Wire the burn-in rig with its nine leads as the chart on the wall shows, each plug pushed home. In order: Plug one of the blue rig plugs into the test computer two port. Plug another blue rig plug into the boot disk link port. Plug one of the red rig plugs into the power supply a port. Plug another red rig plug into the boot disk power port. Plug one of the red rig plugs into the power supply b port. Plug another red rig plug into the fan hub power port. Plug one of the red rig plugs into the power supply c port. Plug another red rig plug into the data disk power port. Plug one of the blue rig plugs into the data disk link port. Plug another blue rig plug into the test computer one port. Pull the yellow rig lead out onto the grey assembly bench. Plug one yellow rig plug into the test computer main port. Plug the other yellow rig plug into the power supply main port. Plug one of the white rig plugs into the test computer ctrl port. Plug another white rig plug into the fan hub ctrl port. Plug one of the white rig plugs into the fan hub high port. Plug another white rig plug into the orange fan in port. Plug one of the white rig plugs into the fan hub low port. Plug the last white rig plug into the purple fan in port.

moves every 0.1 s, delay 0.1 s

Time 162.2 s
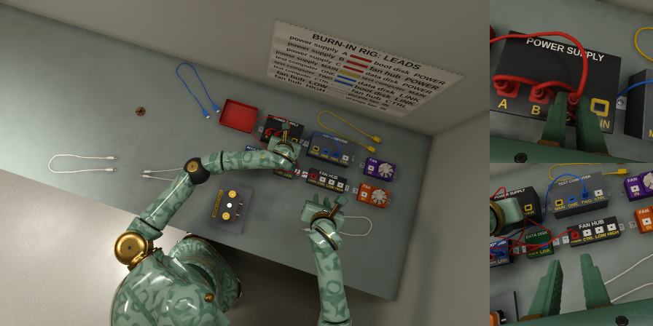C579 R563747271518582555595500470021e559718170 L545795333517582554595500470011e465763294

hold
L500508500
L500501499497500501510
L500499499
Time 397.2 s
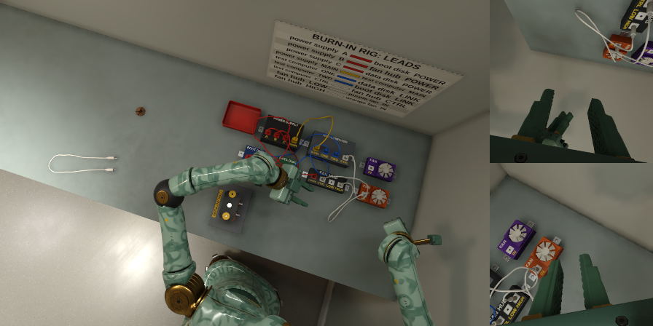C579 R627747247552582525544500410020e612710161 L555748271575558467540500591040e448738272

hold
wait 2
B500503506
B501509516
B501516528
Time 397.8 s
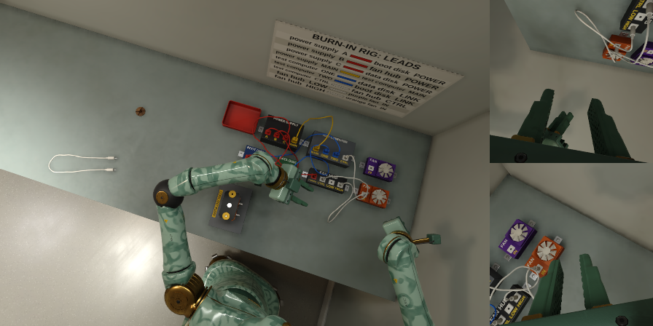C579 R626747248551582526545500411020e611710162 L554748272575558468540500592040e447738272

B501523540
B501529551
B501534560
B501538567
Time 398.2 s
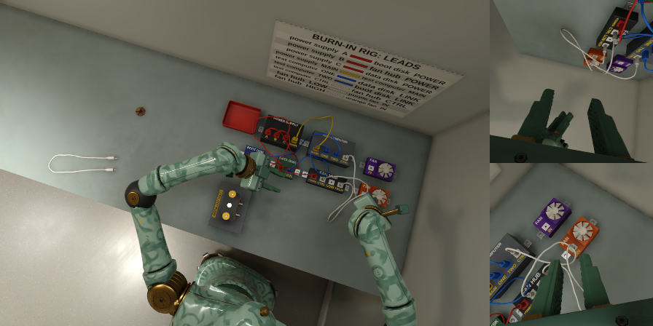C579 R603747270548582532556500417020e601710180 L529748284578558477528500596040e426738271

B501541574
B500544579
B500546581
B500546582
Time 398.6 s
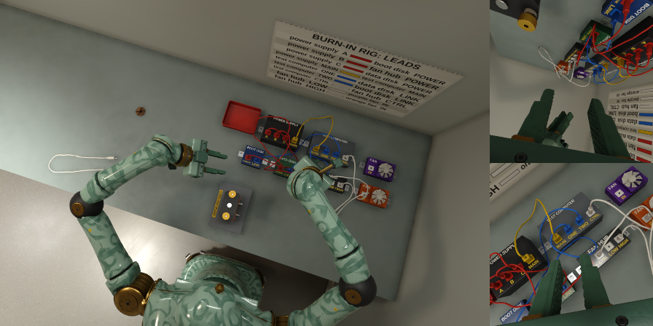C579 R558747300540582541572500431020e576710210 L482748298582558495507500600040e386738264

B501545581
B501544578
B501542573
B500538568
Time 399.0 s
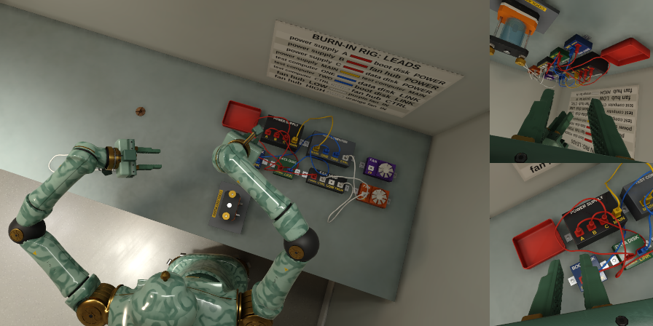C579 R504747320529582549586500449020e542710237 L430748301581558513484500599040e345738246

B500533560
L502499498 B501528550
B501522539
B501516528
